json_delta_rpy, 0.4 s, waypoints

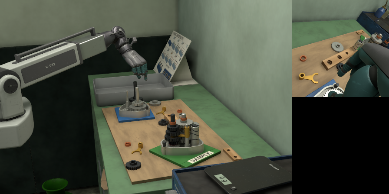R 647 264 193, 18 9 -98, 47 -88 0, 15, tips 15 24 122, 15 71 123, 6 36 87, -8 31 78, -18 32 70. Base. Camera 305 -1556 695, 18 93 -31, 98 -20 -4

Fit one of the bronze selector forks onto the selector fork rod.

{"arm": {"position": {"x": 92.2, "y": -4.3, "z": -92.6}, "rotation": {"roll": 2.4, "pitch": -1.3, "yaw": -9.1}, "grip": 0.17, "thumb": {"thumb_x": 0.1, "thumb_y": 0.1, "thumb_z": 0.0}, "index": {"index_x": -0.5, "index_y": 0.2, "index_z": 0.6}, "middle": {"middle_x": 0.0, "middle_y": -0.1, "middle_z": 0.0}, "ring": {"ring_x": 0.0, "ring_y": -0.3, "ring_z": -0.9}, "little": {"little_x": 0.3, "little_y": 0.2, "little_z": 0.5}}, "base": {"forward": 0.1, "left": -0.1, "turn_left": 0.0}}
